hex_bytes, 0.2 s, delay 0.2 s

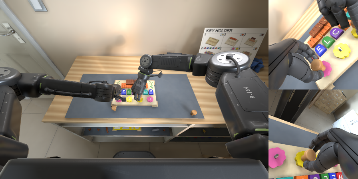R 33 504 316, 0 100 0, -51 0 -86, 29, tips 13 18 104, 20 60 105, 5 60 106, -9 34 56, -18 33 50. L -95 503 317, -1 100 0, -15 0 -99, 27, tips 14 -19 105, 19 -58 105, 5 -58 105, -9 -36 47, -18 -35 43. Base. Head 0 54. Camera 571, 0 81 59, 100 0 0

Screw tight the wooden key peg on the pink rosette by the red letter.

8057FA80680D7FAA4EC0D8017ED8018008008008007E88078008008008008008008068008037F3805A4EE4E800800800800800800800800800800800800800800800800800800800800
